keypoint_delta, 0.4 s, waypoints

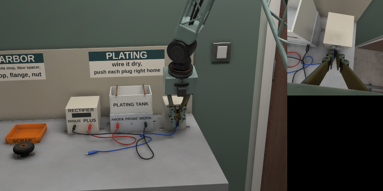R 125 523 1227, -1 95 32, 100 -1 5, 10. Base. Camera 584, -1 32 95, 100 2 0

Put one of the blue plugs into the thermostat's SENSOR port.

R500500506510500503489500502 B500500500
